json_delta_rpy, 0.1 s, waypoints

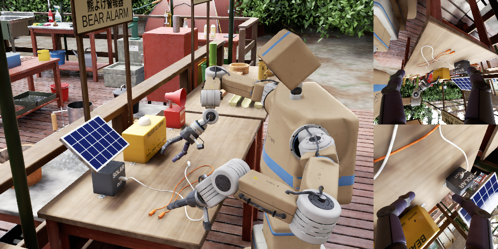R 467 -220 101, 73 15 -66, 47 59 65, 77, tips 0 -52 146, 0 42 144. L 377 252 161, 16 -76 -63, 98 21 0, 126, tips 0 75 146, 0 -74 147. Base. Camera 416 1303 811, -2 -93 -35, -100 2 -1

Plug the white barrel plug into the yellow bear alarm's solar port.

{"right": {"position": {"x": -9.0, "y": -19.7, "z": -4.3}, "rotation": {"roll": -3.6, "pitch": 4.5, "yaw": -5.8}, "grip": 0.52, "thumb": {"thumb_x": 0.0, "thumb_y": 5.5, "thumb_z": 0.0}, "index": {"index_x": 0.0, "index_y": -7.9, "index_z": -9.8}}, "left": {"position": {"x": -0.3, "y": 0.4, "z": 0.1}, "rotation": {"roll": 0.3, "pitch": -0.1, "yaw": -0.5}}, "base": {"forward": -0.4, "left": -0.5, "turn_left": 0.0}}
